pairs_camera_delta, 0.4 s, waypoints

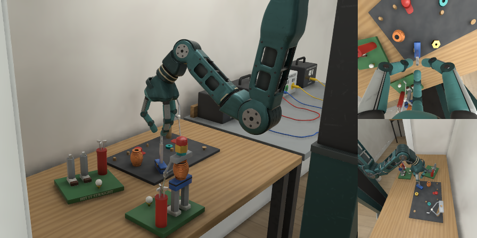R -51 28 1274, -2 94 34, 98 8 -15, 23, tips 0 -20 152, 17 10 152, -17 10 153. Camera 606, 2 -94 -34

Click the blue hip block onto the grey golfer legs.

position x=-2 y=+85 z=+31 rotation rx=+0.1 ry=+0.0 rz=+0.1 grip=+1 thumb thumb_x=+0 thumb_y=+1 thumb_z=+0 index index_x=-1 index_y=-1 index_z=+0 middle middle_x=+1 middle_y=-1 middle_z=+0
